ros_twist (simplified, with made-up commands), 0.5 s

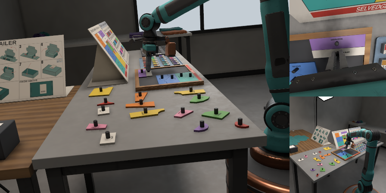R 664 -140 41, 12 5 -99, 37 -93 -1, 11. Camera 378 1248 331, 21 -93 -30, -98 -19 -9

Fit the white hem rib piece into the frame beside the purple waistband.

twist: {linear: {x: 0.000, y: -0.003, z: -0.002}, angular: {x: 0.00, y: -0.01, z: 0.00}}
gripper: {position: 0.022}
